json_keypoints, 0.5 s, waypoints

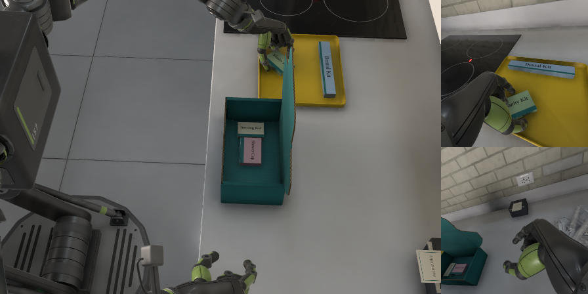R 508 -340 193, 17 80 -57, 98 -21 0, 24, tips 15 20 124, 15 74 126, 6 43 74, -10 40 66, -21 39 60. L 610 293 19, 27 -31 -91, -76 -65 -1, 38, tips 15 -10 124, 15 -83 125, 6 -43 75, -10 -40 66, -21 -39 60. Base. Camera 506 -711 1023, -2 58 -81, 100 5 0
{"right": {"points": [487.8, -436.6, 261.5, 486.5, -335.6, 193.1, 529.8, -344.7, 193.1], "thumb": [15.1, 19.7, 124.0], "index": [14.9, 74.5, 125.6], "middle": [6.3, 43.5, 74.0], "ring": [-9.8, 40.3, 66.3], "little": [-21.3, 38.9, 60.0]}, "left": {"points": [577.7, 330.8, 128.2, 588.1, 274.7, 18.8, 632.4, 312.1, 19.2], "thumb": [15.3, -10.3, 124.4], "index": [15.0, -83.2, 125.5], "middle": [6.3, -43.5, 74.8], "ring": [-9.7, -40.4, 65.9], "little": [-21.5, -39.1, 59.9]}, "base": [0.0, 0.0, 0.000]}

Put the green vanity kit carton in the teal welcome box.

{"right": {"points": [488.3, -436.7, 261.3, 486.9, -335.6, 192.8, 530.3, -344.8, 192.8], "thumb": [15.2, 19.4, 124.1], "index": [14.7, 74.6, 125.6], "middle": [6.3, 43.5, 74.2], "ring": [-9.8, 39.9, 65.5], "little": [-21.0, 38.9, 60.1]}, "left": {"points": [577.9, 330.7, 128.3, 591.6, 277.6, 18.8, 629.2, 309.3, 19.1], "thumb": [15.4, -16.4, 124.4], "index": [15.0, -76.5, 125.5], "middle": [6.3, -43.6, 74.4], "ring": [-9.7, -40.2, 66.1], "little": [-20.8, -38.8, 59.1]}, "base": [0.0, -0.1, 0.000]}
